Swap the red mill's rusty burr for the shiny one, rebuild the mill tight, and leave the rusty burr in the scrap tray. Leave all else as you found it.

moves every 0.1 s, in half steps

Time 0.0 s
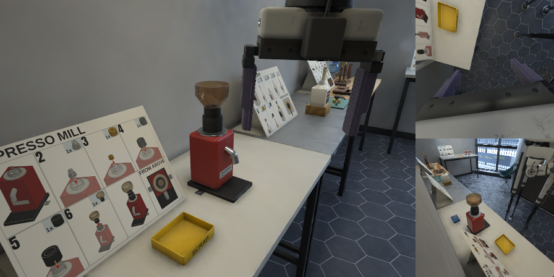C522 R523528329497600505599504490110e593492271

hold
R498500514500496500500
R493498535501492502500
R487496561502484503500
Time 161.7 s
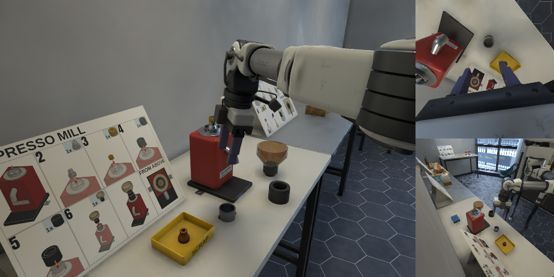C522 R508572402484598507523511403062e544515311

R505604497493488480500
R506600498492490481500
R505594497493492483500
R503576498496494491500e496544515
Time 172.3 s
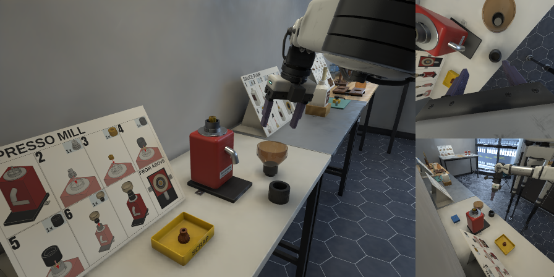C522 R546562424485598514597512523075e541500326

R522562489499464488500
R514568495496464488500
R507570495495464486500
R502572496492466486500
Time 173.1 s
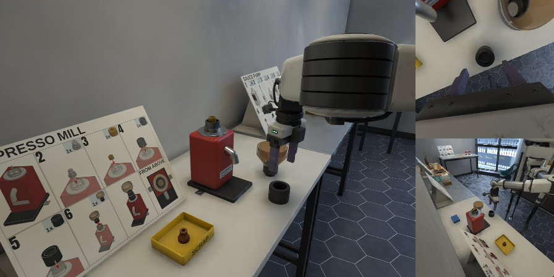C522 R549592421498600502574500568075e537514333

R502554499498486497500e497540510
R500538500e498528504
R502526499
R500512500500500500500
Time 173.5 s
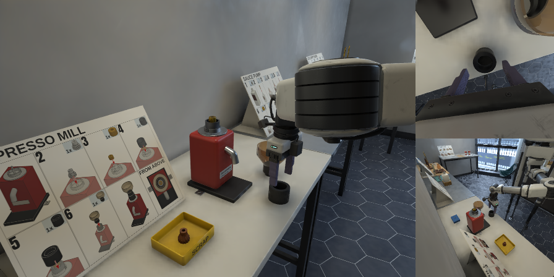C522 R550601421500600500569500572075e536520334

hold
hold
hold
hold
R498514501
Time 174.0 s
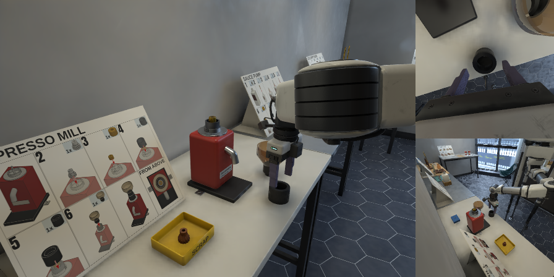C522 R550601421500600500569500572075e536521334

R497530502
R498538501
R498536501
R500536500
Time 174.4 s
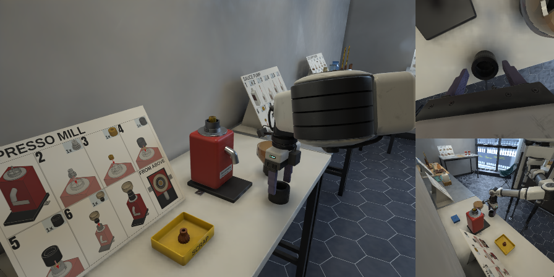C522 R549608421500600500569500572075e536524335

R500532500
R500526500
R500518500
hold
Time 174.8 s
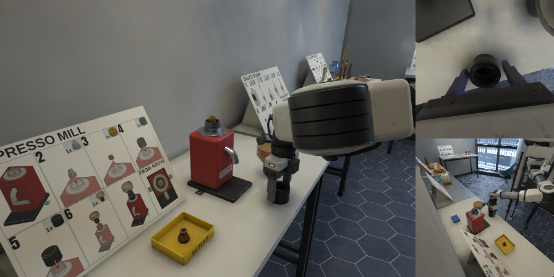C522 R549614422500600500569500572075e536527336

hold
R500500500
hold
R500500500500500500460
R500500500500500500460
R500500500500500500460
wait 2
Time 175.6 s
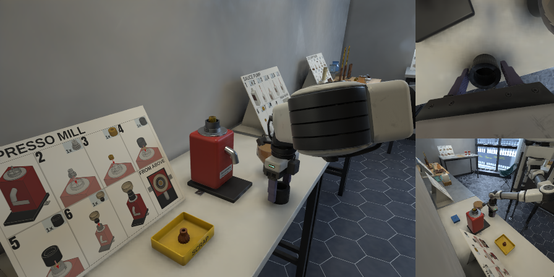C522 R549614422500600500569500572061e536528336

R500500500500500500460
R500500500500500500490
R500500500500500500490
R500500500500500500490
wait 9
R500480500
R500456500500496500500
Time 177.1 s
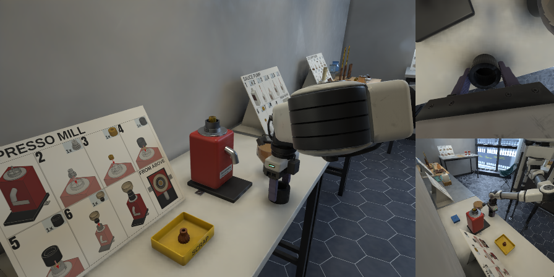C522 R549614422500600500569500572059e536527336

R500430500500486500500
R500414500500474500500
R500406500500466500500
R498404501500464500500
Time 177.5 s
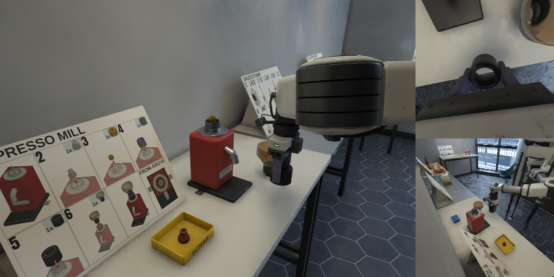C522 R549596422500600501556500583059e536518333

R500402500499464498500
R500402500499462498500
R497406502498462501500
R491410504498464501500
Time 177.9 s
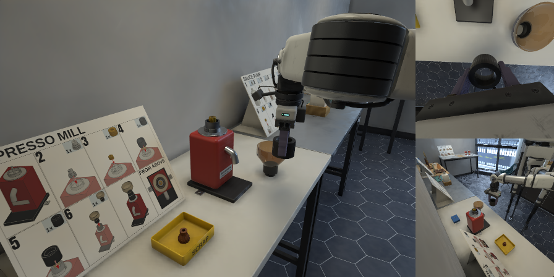C522 R549575422500600500532500595059e538507332

R483418507500464500500e507464503
R476426512500464500500
R467436516500464500500
R461444520500464500500
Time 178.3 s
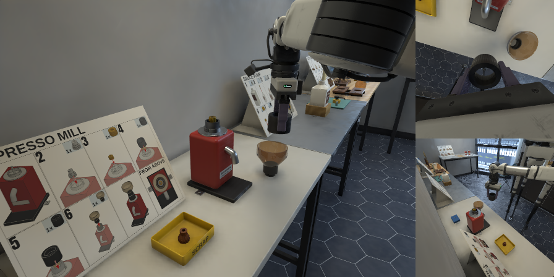C522 R545561423500600500509500600059e539499333

R453454523500462500500
R445464526500462500500
R433474530500464500500
R425482536501464502500
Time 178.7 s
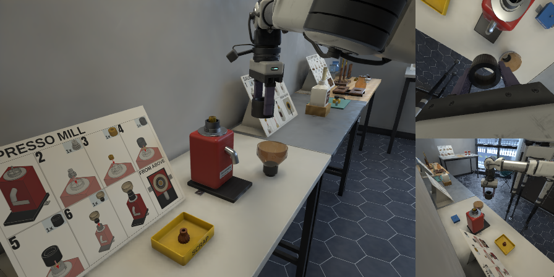C522 R533551429501600500479500598059e539495339

R417490539501464502500
R412496542501464502500
R411500543500464503500
R412504542500464503500
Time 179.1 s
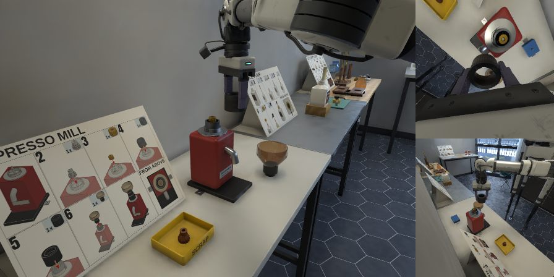C522 R517550437501600500456500590059e538495351

R421520537501468502500
R435540529501474502500
R461552518
R486550508501496502500
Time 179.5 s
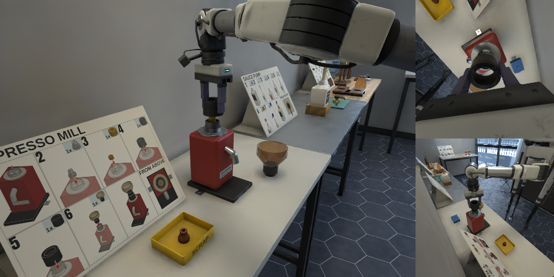C522 R502557444501600500438500578059e537500361

R498538501
R502524499
R501512502500500500500
R500504500
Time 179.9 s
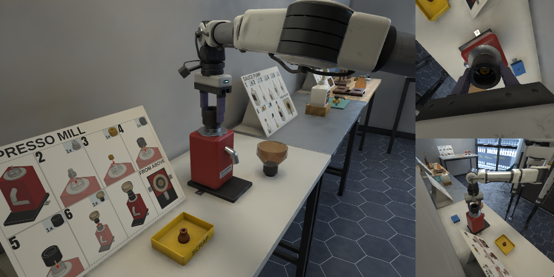C522 R501562444500600500438500578059e537503361

R500500500
hold
hold
R500506500
R500512500
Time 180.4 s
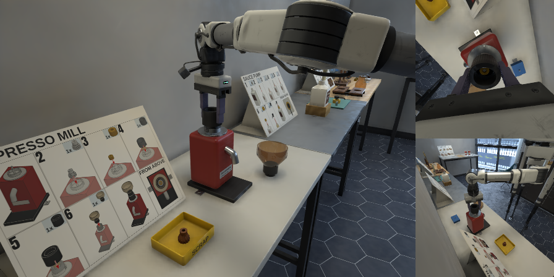C522 R501563444500600500438500578059e537503361

R500514500
R500514500
R500514500
R500512500
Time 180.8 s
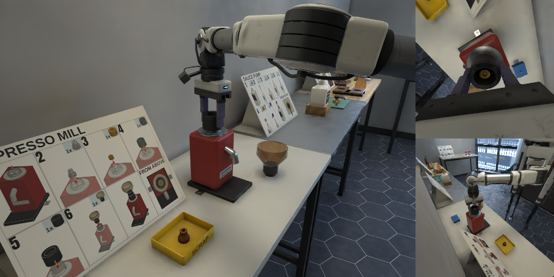C522 R502566444500600500438500578059e536504361

R500508500
hold
hold
R501508502500546500500
R500508503500590500500
